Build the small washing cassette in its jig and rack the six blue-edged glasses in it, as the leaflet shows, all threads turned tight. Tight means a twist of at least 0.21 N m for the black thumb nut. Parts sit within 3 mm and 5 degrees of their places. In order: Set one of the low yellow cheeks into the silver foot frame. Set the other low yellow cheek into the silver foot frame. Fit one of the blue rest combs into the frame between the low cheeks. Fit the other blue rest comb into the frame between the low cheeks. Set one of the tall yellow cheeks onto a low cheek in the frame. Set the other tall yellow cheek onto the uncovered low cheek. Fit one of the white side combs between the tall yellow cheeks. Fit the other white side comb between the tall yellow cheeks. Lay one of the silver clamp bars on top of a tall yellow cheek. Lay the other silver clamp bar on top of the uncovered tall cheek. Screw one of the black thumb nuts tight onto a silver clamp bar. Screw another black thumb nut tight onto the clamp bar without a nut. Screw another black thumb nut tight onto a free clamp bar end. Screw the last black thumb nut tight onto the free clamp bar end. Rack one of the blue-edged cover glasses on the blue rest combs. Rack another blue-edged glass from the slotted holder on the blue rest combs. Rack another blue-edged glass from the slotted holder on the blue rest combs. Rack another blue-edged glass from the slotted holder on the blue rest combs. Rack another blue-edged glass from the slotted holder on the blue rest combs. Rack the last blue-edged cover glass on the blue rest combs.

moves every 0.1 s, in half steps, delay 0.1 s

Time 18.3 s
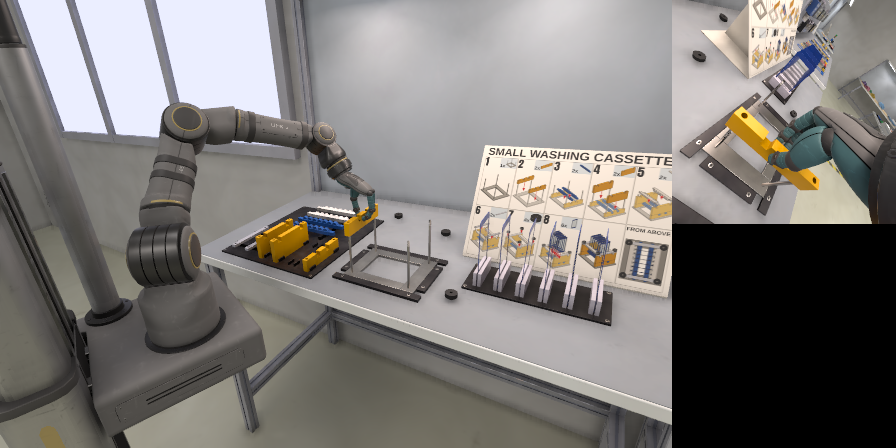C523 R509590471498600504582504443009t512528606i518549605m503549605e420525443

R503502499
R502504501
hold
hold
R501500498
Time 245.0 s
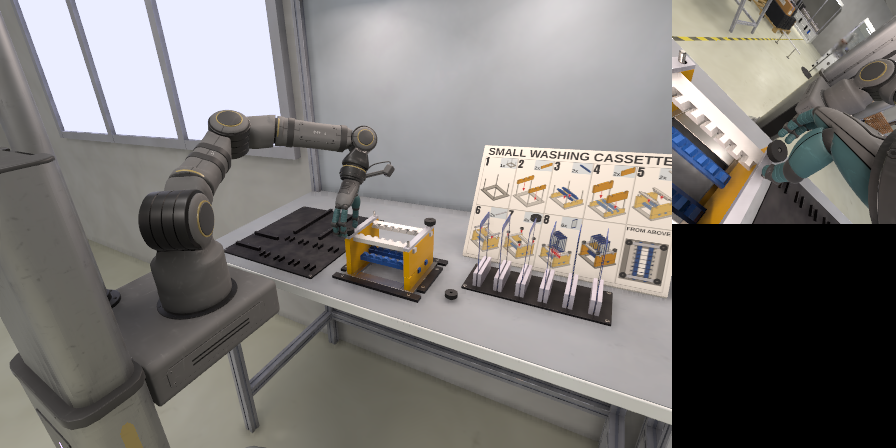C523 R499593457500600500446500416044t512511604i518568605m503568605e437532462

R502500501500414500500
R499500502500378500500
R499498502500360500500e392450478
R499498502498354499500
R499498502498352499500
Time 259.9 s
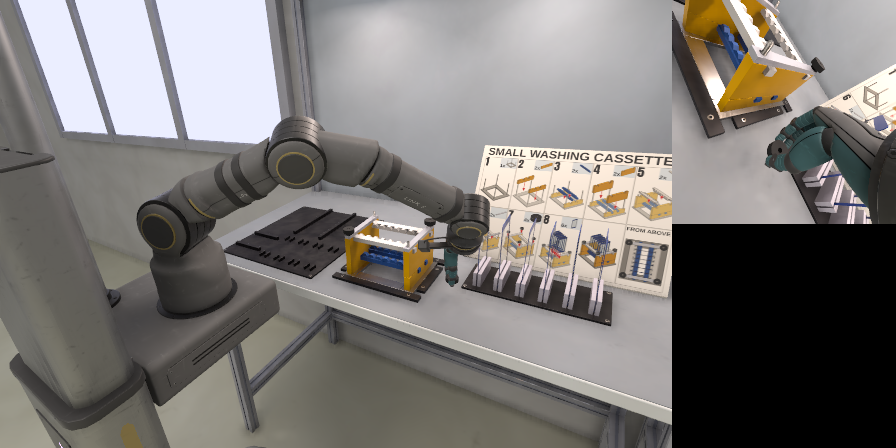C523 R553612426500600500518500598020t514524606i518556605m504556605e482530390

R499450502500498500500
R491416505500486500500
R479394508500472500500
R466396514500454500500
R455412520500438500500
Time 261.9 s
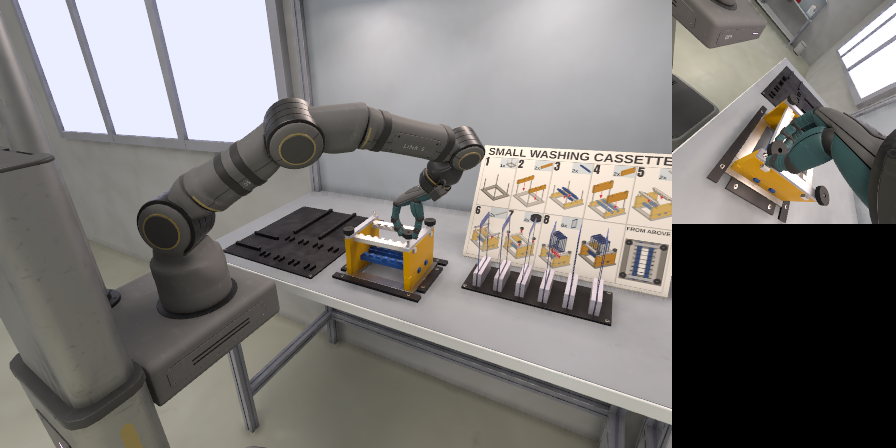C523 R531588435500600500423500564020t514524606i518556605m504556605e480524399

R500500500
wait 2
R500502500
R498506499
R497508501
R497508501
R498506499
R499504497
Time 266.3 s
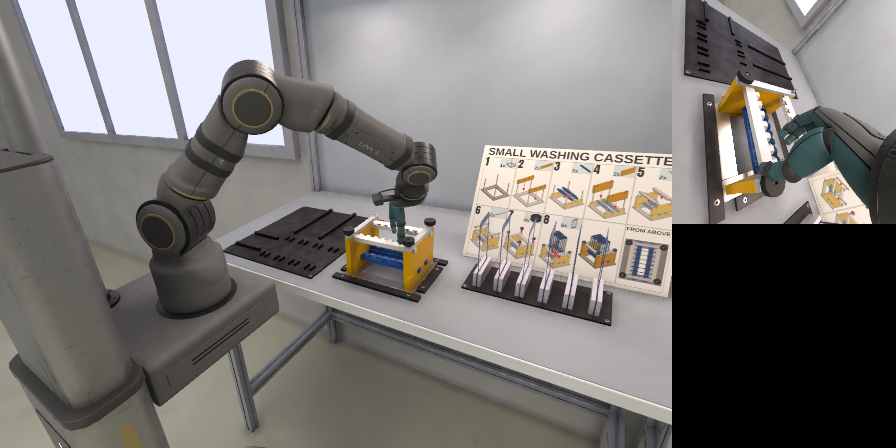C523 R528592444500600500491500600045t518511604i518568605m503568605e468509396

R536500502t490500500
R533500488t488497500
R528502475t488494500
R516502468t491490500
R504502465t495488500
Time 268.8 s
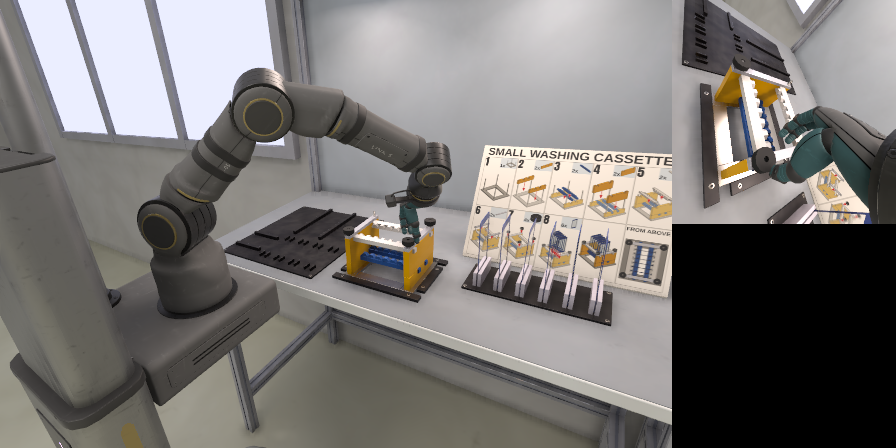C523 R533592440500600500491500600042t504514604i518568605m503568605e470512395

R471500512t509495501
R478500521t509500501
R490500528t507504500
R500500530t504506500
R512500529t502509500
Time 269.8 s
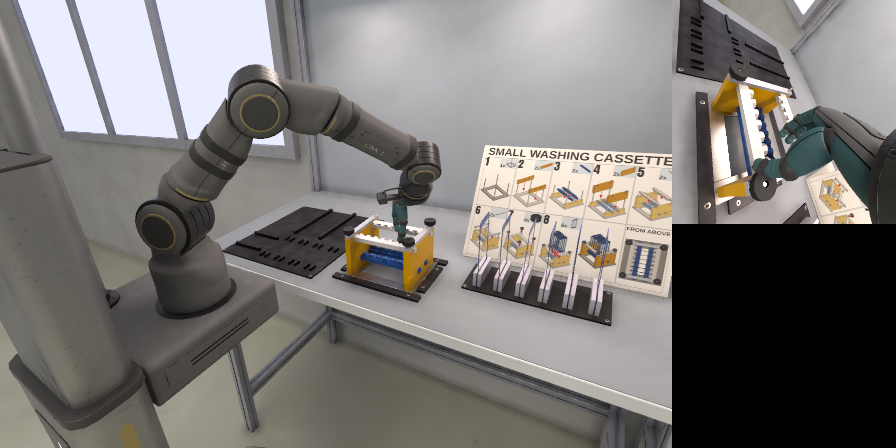C523 R530592446500600500491500600042t524513604i518568605m503568605e470511397

R531502459t488497500
R513502449t491493501
R492500449t495491501
R472500458t501494501
R471500470t504496500
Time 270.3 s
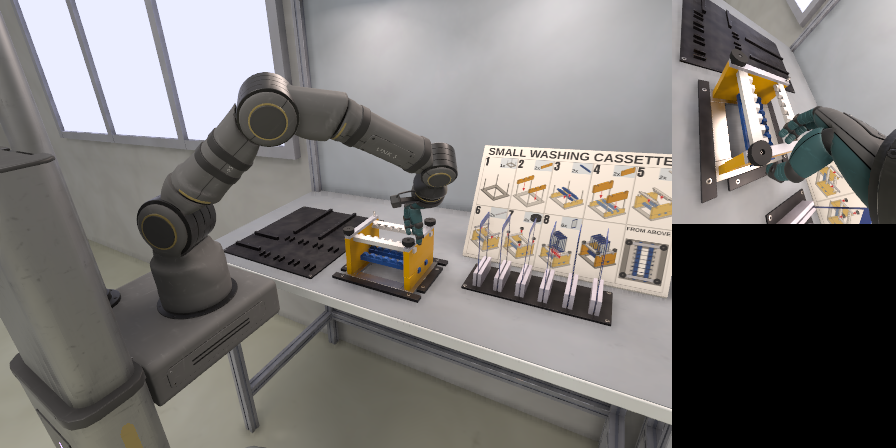C523 R535593439500600500491500600041t508514604i518568605m503568605e472513395

R477500482
hold
R493500495
hold
hold
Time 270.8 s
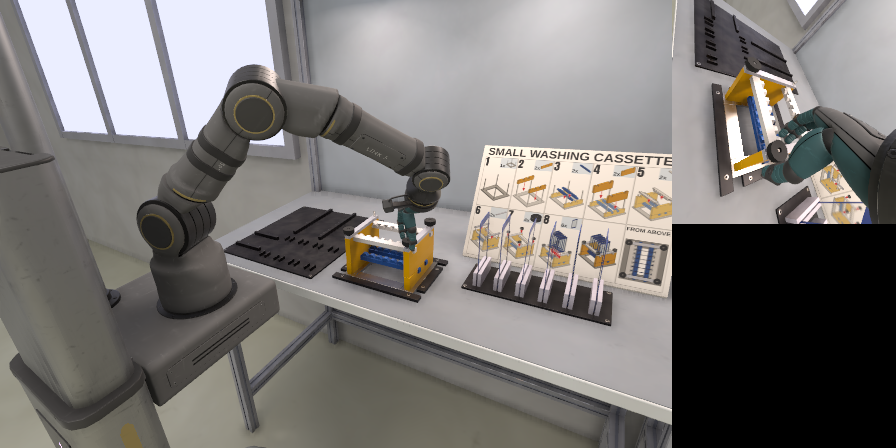C523 R531593435500600500491500600045t512510604i518568605m503568605e469511393

hold
hold
R501498518
R498498530
R490500535
R482500527
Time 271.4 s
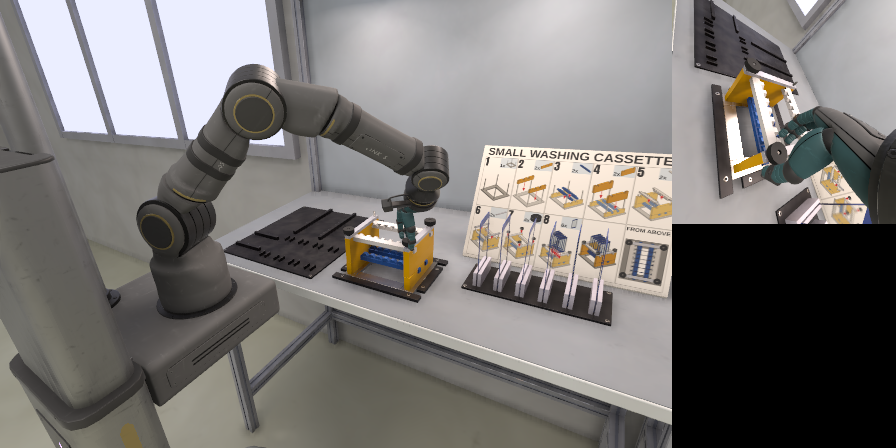C523 R531592437500600500491500600045t512510604i518568605m503568605e469511393

R478500525
R480500526t502504500
R488500532t502506500
R498500534t502509500
R511500531t500510500
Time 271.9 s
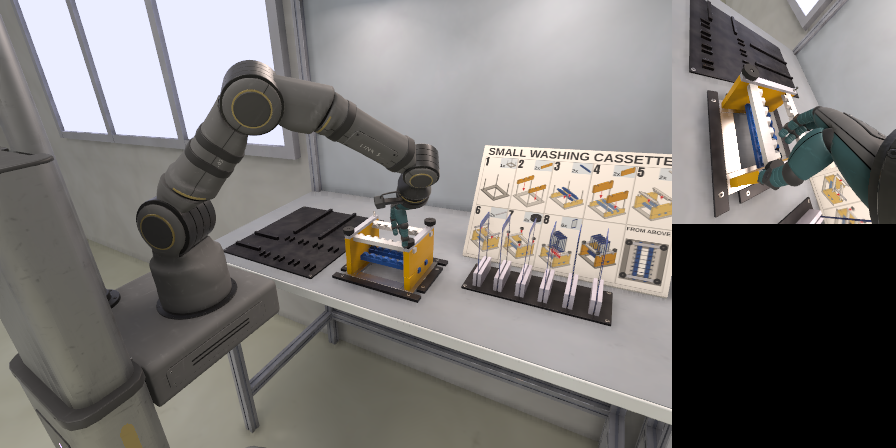C523 R528593441500600500491500600052t514504604i518568605m503568605e468509395

R522500525t497511500
R530500515t494510500
R535500504t491507500
R533502490t490502500
R527502477t490497500
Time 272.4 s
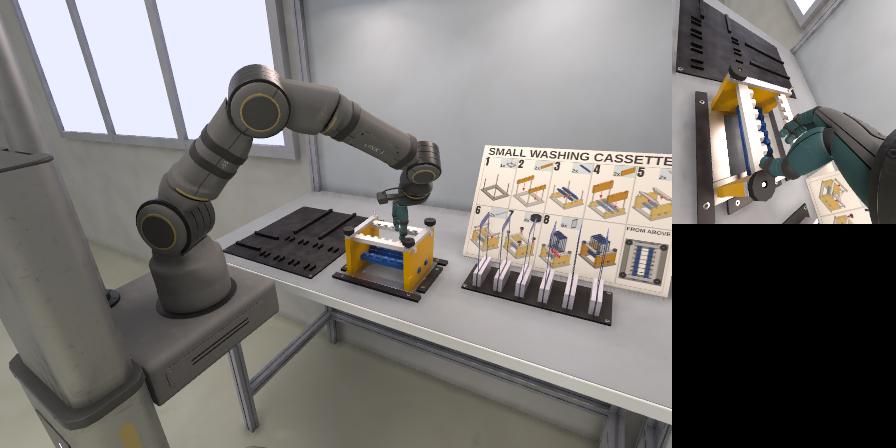C523 R530592446500600500491500600037t518518604i518568605m503568605e470511397

R515502470t492494500
R504502465t495490501
R491502470t498488501
R480502476t502487501
R471502486t505488501
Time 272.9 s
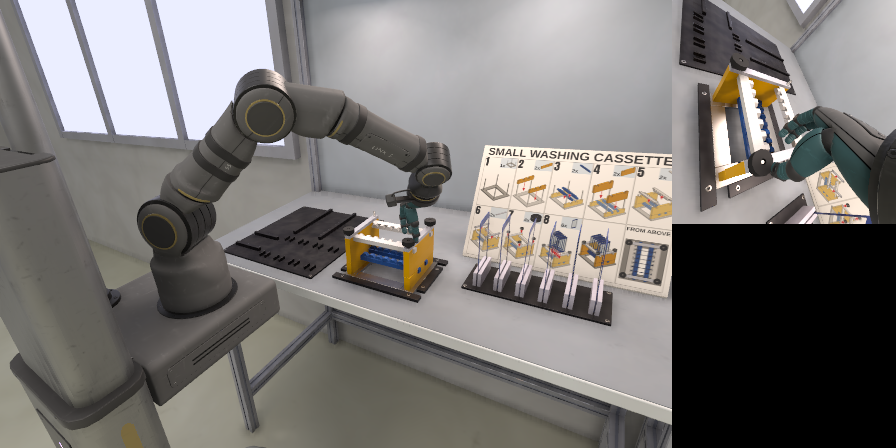C523 R533593441500600500491500600038t505517604i518568605m503568605e471512395

R468500497t508492501
R469500511t510496501
R476500520t510501500
R488500528t509504500
R499498532t506507500
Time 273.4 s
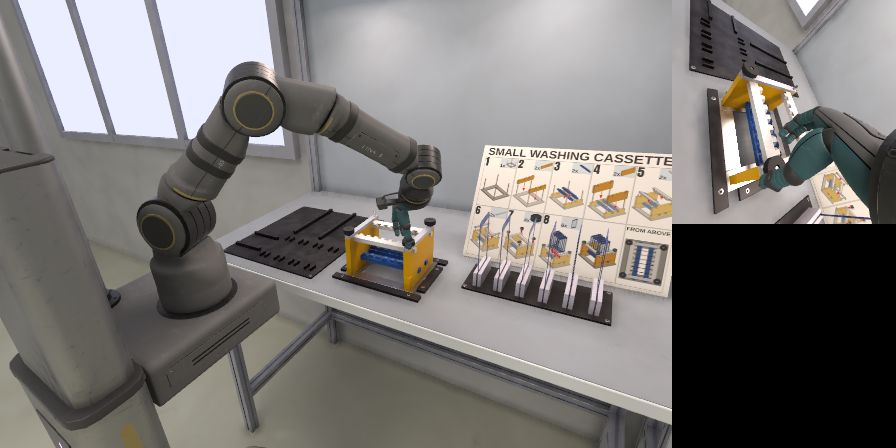C523 R528593441500600500491500600054t511501604i518568605m503568605e468509394

R511498531t503509500
R520500524t500511500
R530500517t497512500
R536500507t495510500
R542500494t492506500
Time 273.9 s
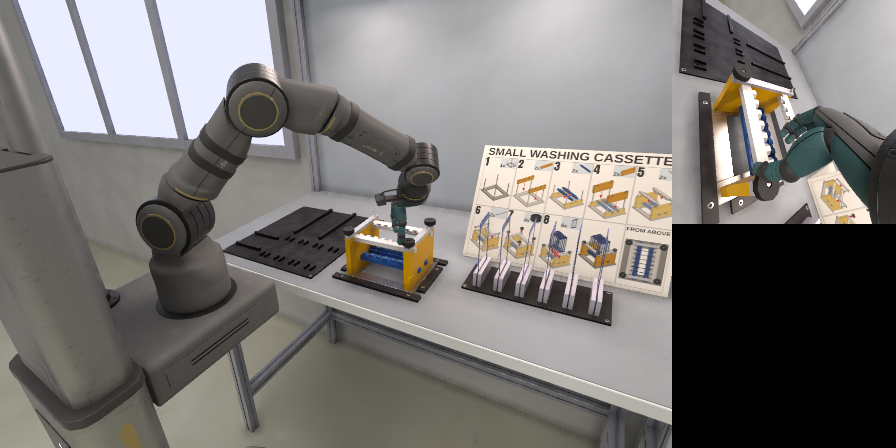C523 R529593445500600500491500600046t524509604i518568605m503568605e470511396

R540502478t490501501
R530502461t489496501
R516502448t488492501
R492502447t491489501
R475500452t495489500
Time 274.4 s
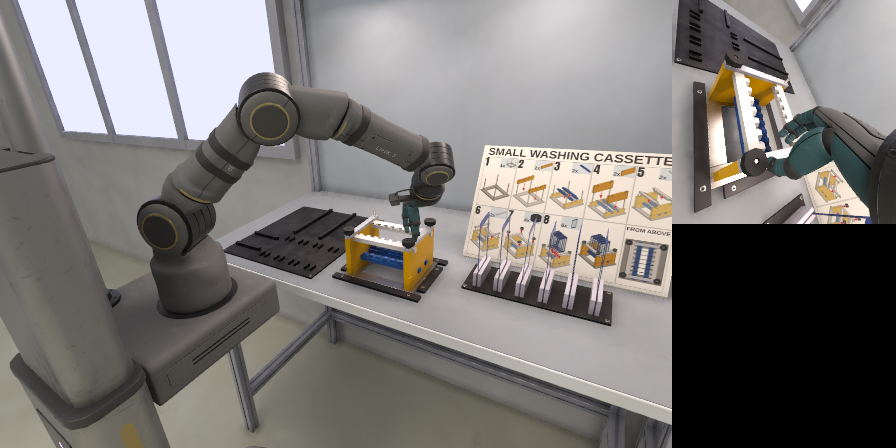C523 R535593442500600500491500600036t511520604i518568605m503568605e473514396

R470498468t502495500
R476500481t505498500
hold
hold
hold
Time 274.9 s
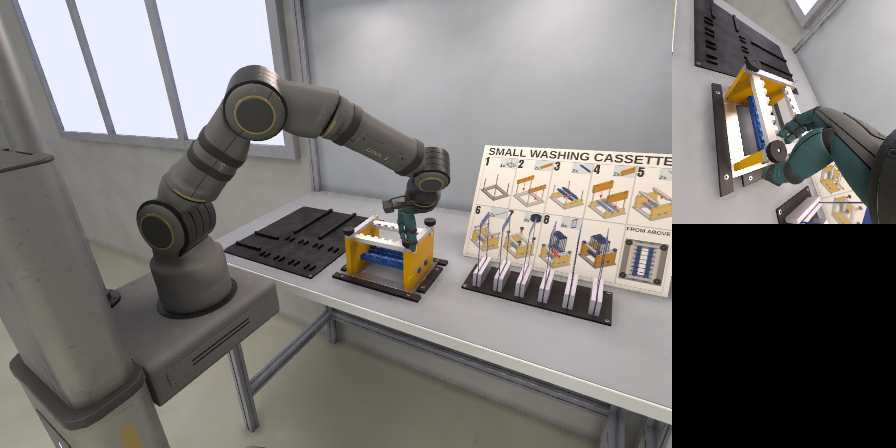C523 R531593435500600500491500600046t512510604i518568605m503568605e469511393

hold
R500498500t501507500i500493500m500494500
Rt502519501i501492502m500490502
Rt503526497i501482496m500483494
R500500500t504526494i500482495m501483493
Rt504530489i499482494m501483492
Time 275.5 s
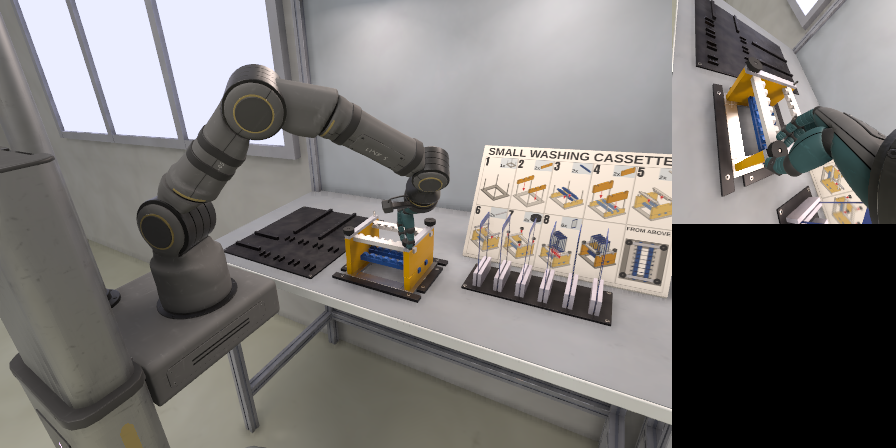C523 R531593435500600500491500600022t514524605i519558605m503558605e469511393

Rt503531488i498483493m501484492
hold
hold
hold
R499498502500540500500
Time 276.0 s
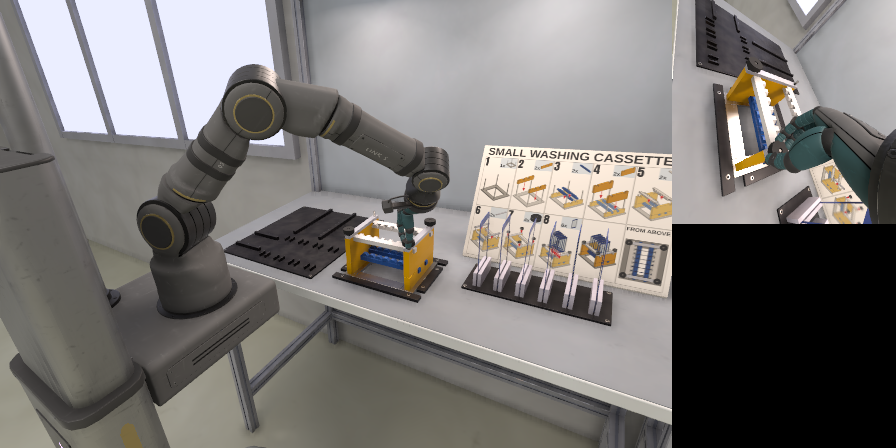C523 R531593435500600500491500600018t515525606i518554604m503555603e469511393

R501500503500578500500
R499500502500612500500
R499500502500626500500
R499500502500632500500
R499500502501626498500
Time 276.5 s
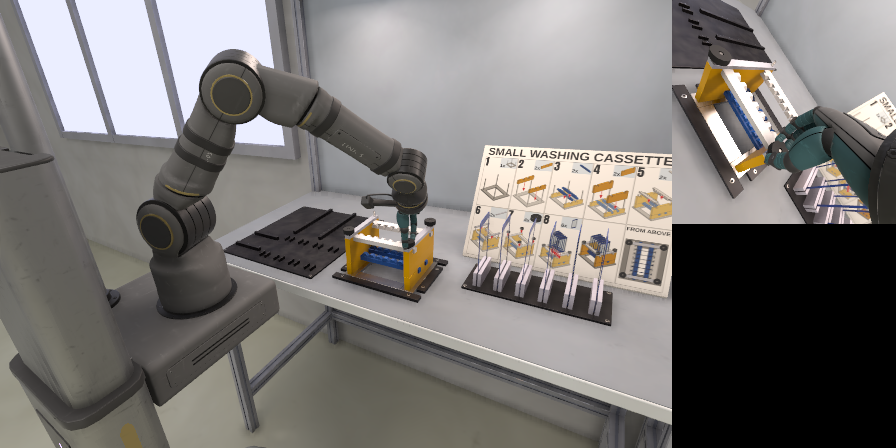C523 R531593435500600499536501593017t516525606i518554604m503555603e461504395

R500498500501594498500
R500498500
R500498500503524499500
hold
hold
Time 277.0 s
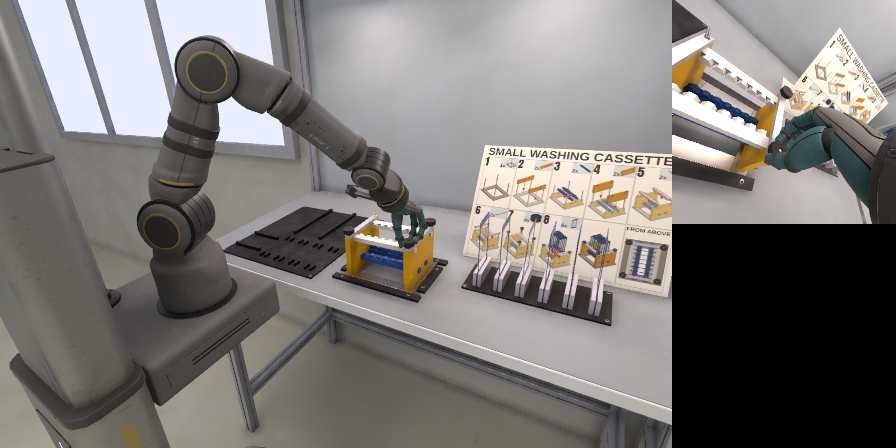C523 R531593436500600500582500558017t516525606i518555604m503555603e452498402

hold
R500500500500516500500
R500500500498536499500
R500500500498552499500
R500500500498558499500
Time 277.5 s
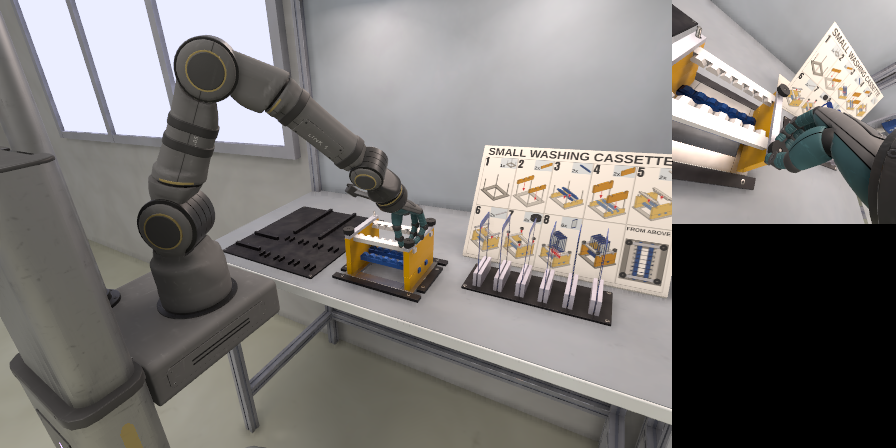C523 R531593436500600500586500551017t516525606i518555604m503555603e451498403

R500502500500560500500e472500571
R500502500500562500500
R500500500500562500500e470510585
R500500500498564499500e470514590
R500500500498568499500
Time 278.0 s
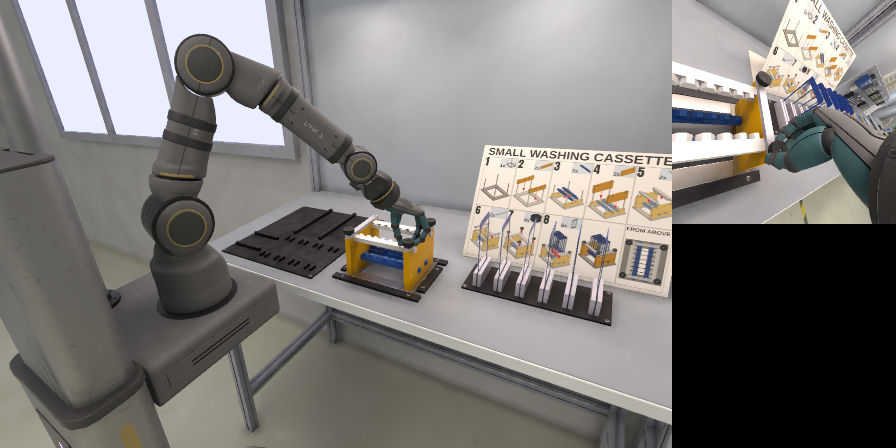C523 R531593436499600501599501514017t516526606i518555604m503556603e446498417

R501500498496590498500
R503500499496612498500
R503498499494628498500e480582637
R501498498494628498500
R501498498494594498500
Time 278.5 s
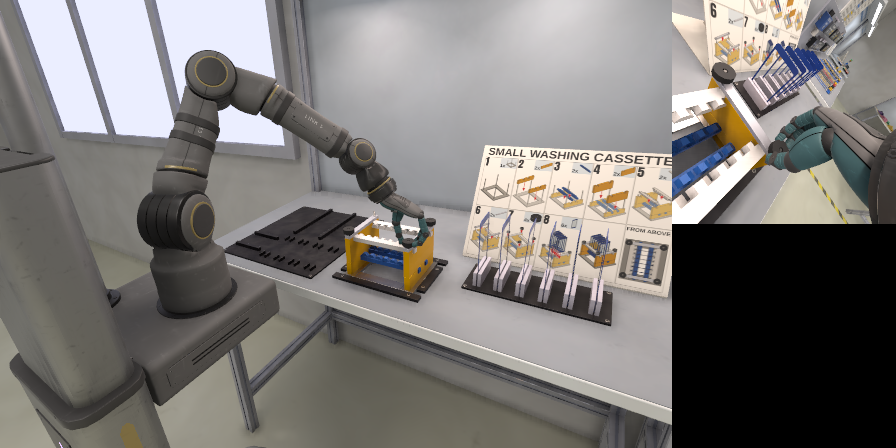C523 R531593436499600502590502456018t515525606i519555604m503556603e441505438

R499500497496556498500
hold
hold
hold
hold
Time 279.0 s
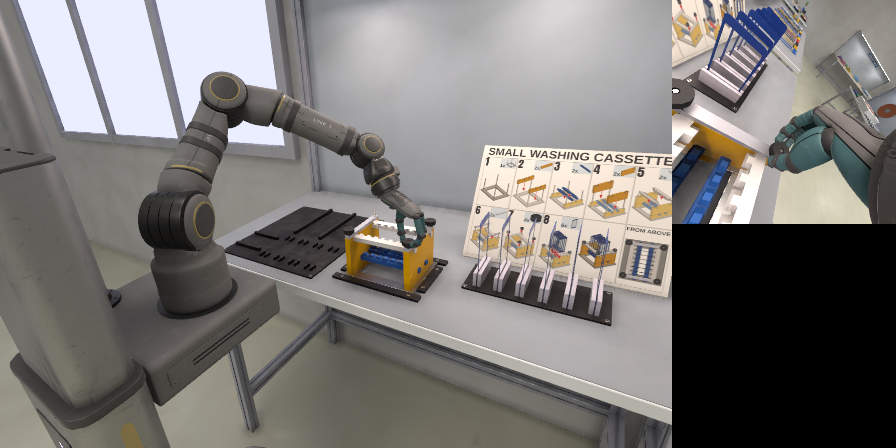C523 R532593436500600501565501424018t511525606i519554603m504557603e442513447

R498498495497540501500
R498498495497580501500
R498500495497612501500
R496500494497620501500
R493500495497592501500
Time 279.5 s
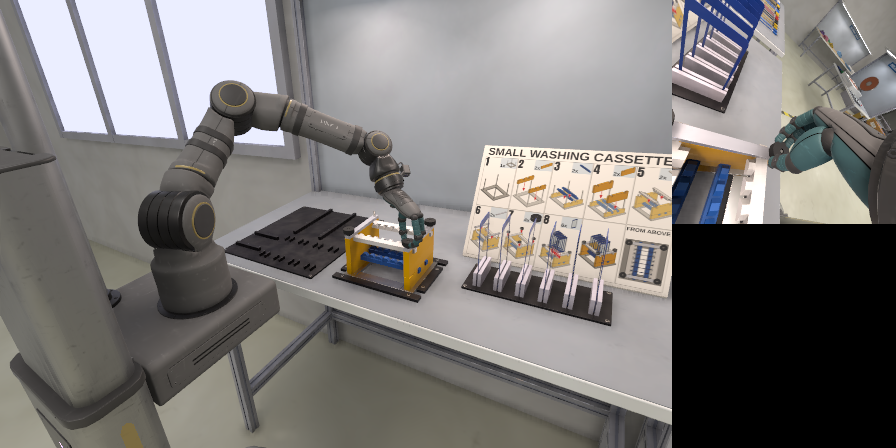C523 R532593436500600501540501408018t509525606i519553603m504557603e446519451

R493500497497558503500
hold
hold
Rt513530488
R490500498499502502500i497487494
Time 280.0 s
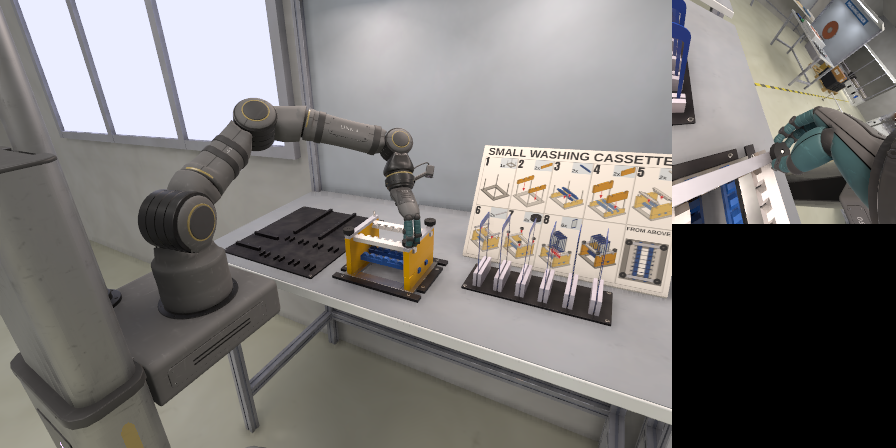C523 R533593436501600500501500400017t505525605i520552603m504557603e454527452

hold
hold
R490498498499526502500
R488498497499550502500
R488498497499570502500
R487498499498574504500
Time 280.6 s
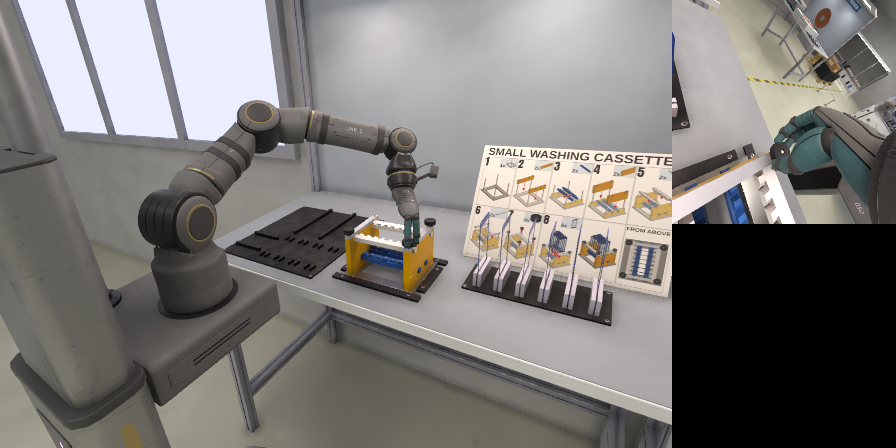C523 R533593436501600501487501401017t505525605i519552603m503557603e455528452

R487498499498558504500
hold
hold
R486498503
hold
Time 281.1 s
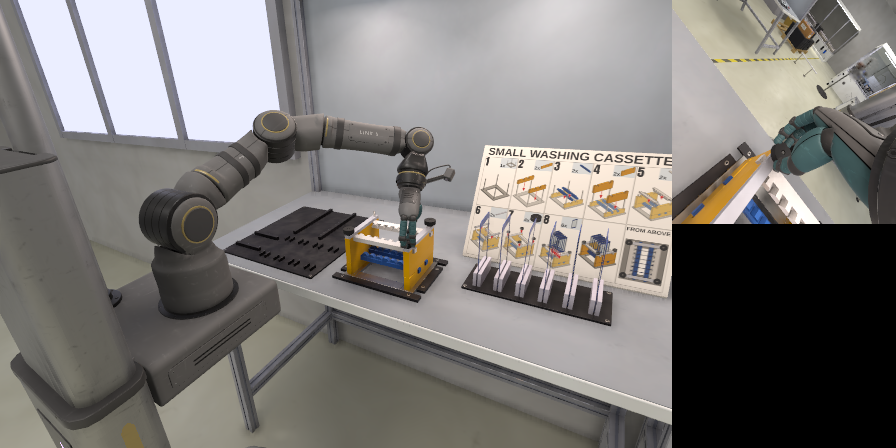C523 R533593435501600500460501408017t502525604i519551603m504557603e463533449

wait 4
Rt509516497i499494498m500491497
Rt500499500i500500499m500499500
Ri500501500m500501500
R488494503t500499500i499502500m500502500
R491474505t500499500i499501500m500503500
R498450504497494503500t500498500i499501500m500503500
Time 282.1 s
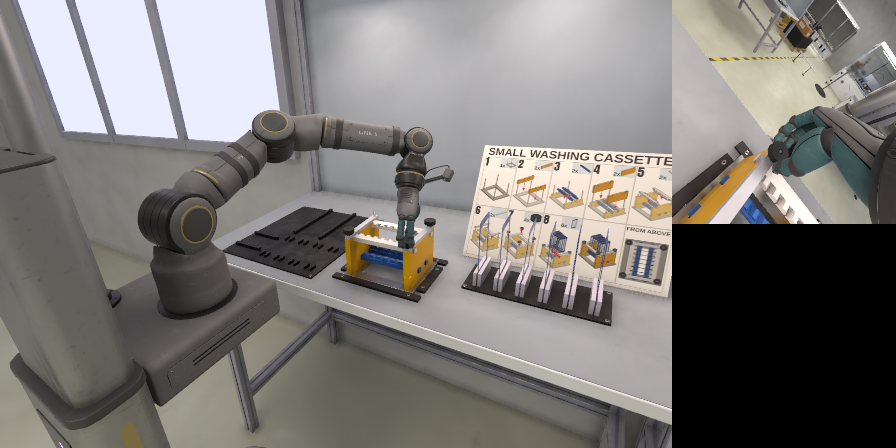C523 R532593435501600501459501409021t502523605i520554603m504558603e463533449

R501440509493476506500t504490500i499509501m500509501
R501444513488454508500t507486500i499515502m500513502
R501462518485436511500t508490499m500510501
R500478520484426513500t506495500i499506501m500504501
R502490520483420514500t504499500i499500500m500499500
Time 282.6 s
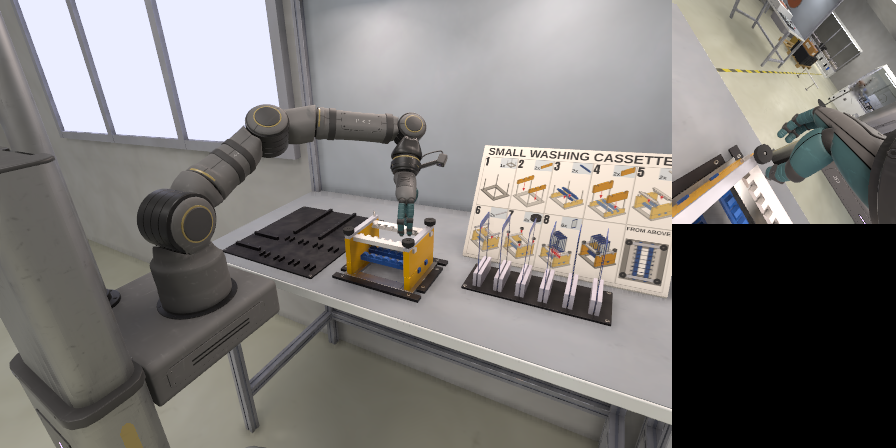C523 R531584437498600496476495403046t508511605i519567605m503571605e460530450

R501494522481420514500i499499500m500497500
R501496522481420514500m500497500
R501498522481420514500
R501498522481420514500
R501500522481420514500
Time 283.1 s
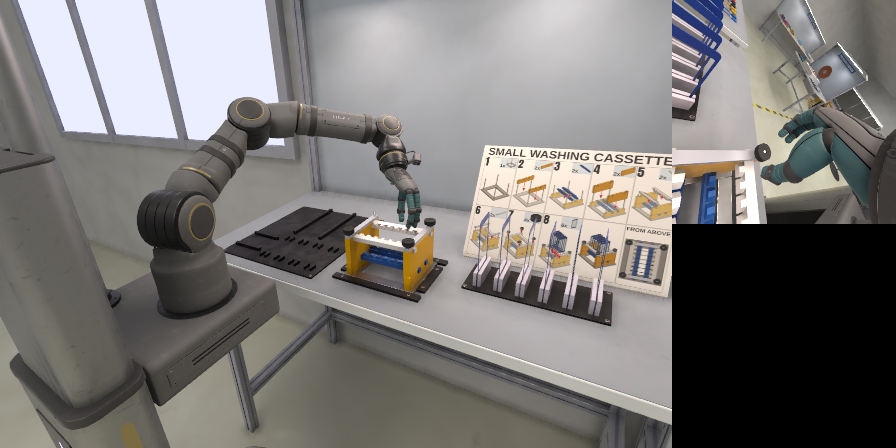C523 R532582441494598481528484405046t512510605i518568605m503569605e450526454

R499500522481420514500
R499500522481420514500
R499498522481420514500
R499498522482420512500
R499498522484420513500
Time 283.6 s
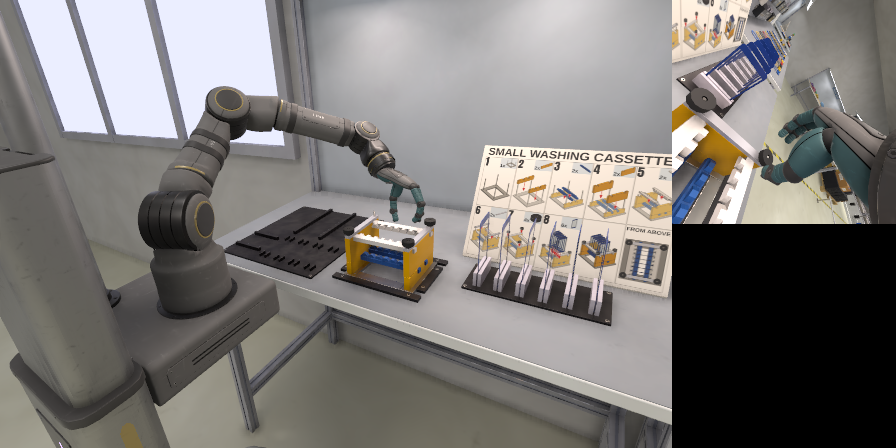C523 R532582444499594467574478436046t512510605i518568605m503568605e439519453

R498500521483420514500
R498500521483420514500
R498500519483422514500
R499498517485430511500
R498498514487440510500
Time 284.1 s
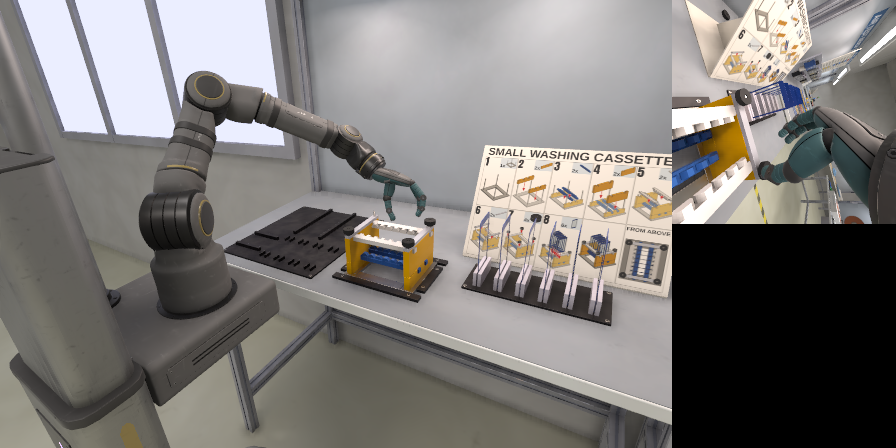C523 R532582448511591459597482485046t512510605i518568605m503568605e432511448

R499500513491456507500
R501500509493470506500
R500500504497482503500
hold
hold
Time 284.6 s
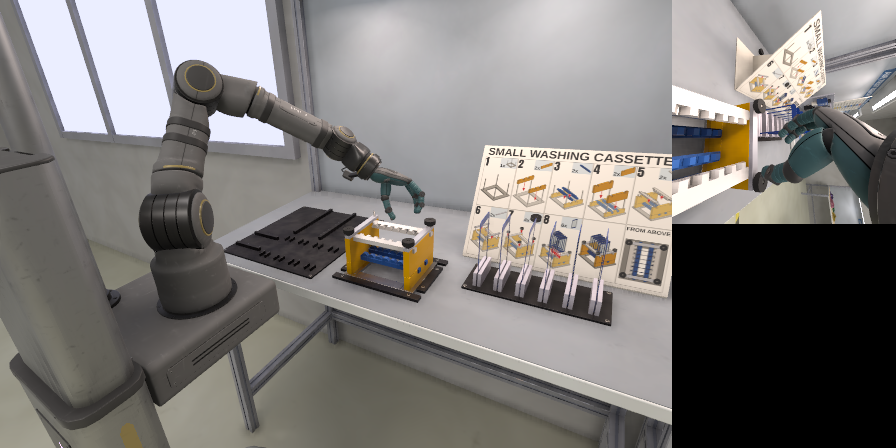C523 R532582450519588457598487516046t512510605i518568605m503568605e431507443

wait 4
R503500499
hold
hold
hold
B501500500
B508501500
B522504500
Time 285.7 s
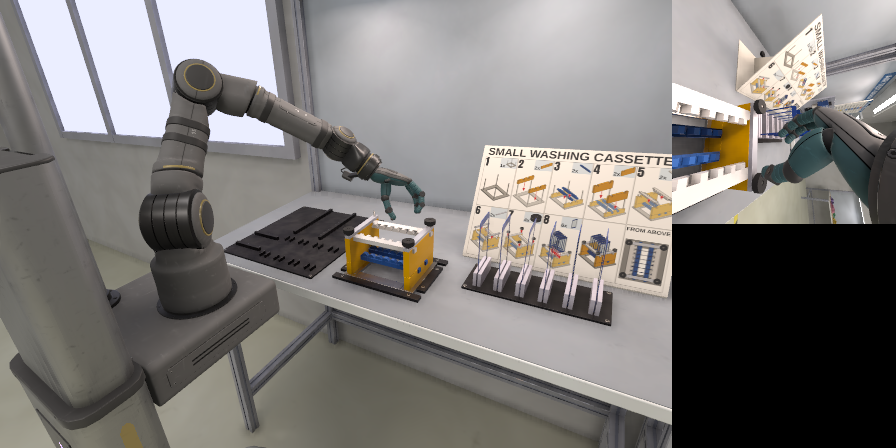C523 R532582450520588458598487518046t512510605i518568605m503568605e431506443

B537507500
B550510500
B558511501
B560511501
B557511501
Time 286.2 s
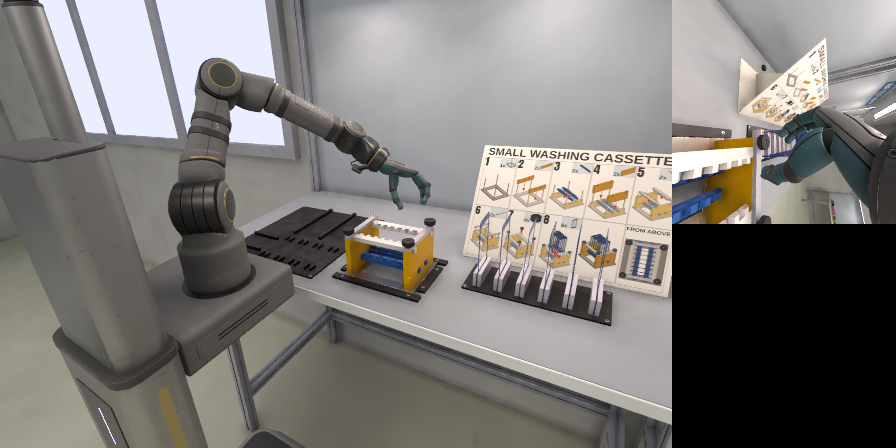C523 R540582468520588458598487518046t512510605i518568605m503568605e439506461

B550510500
B539507500
B524504500
B511502500
B512500500
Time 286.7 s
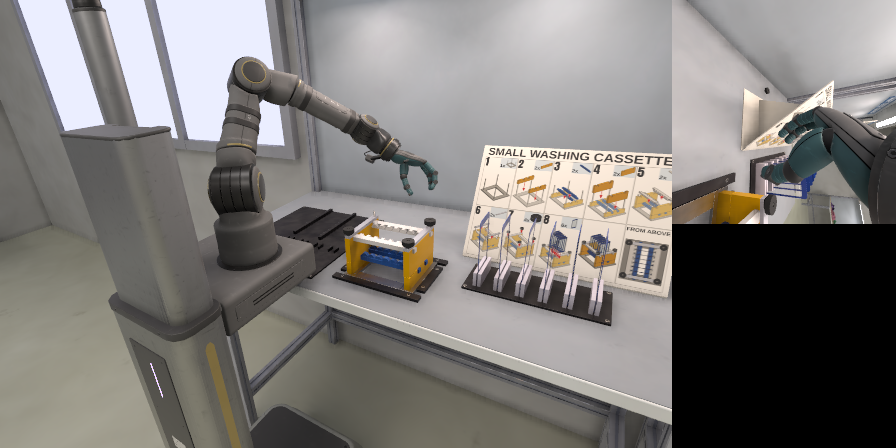C523 R549582490520588457598487518046t512510605i518568605m503568605e448506482

B524500500
B541500500
B553500500
B561500500
B563500500
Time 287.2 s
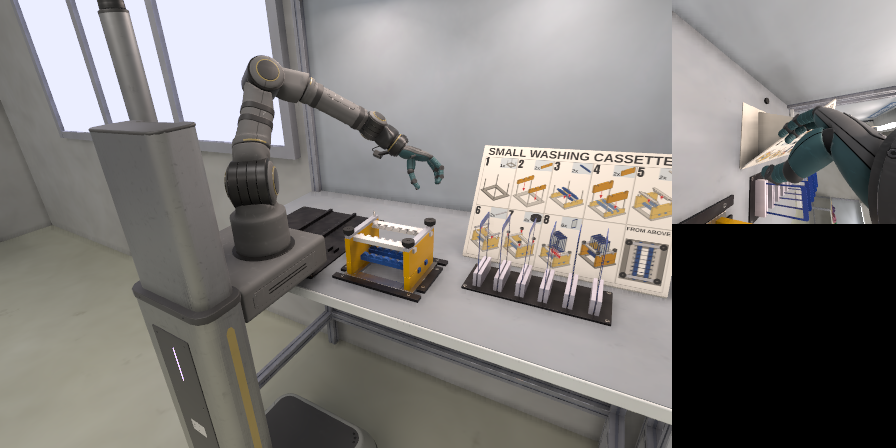C523 R557582502520588458597487518046t512510605i518568605m503568605e456507494

B561500500
B554500500
B544500500
B530500500
B514500500
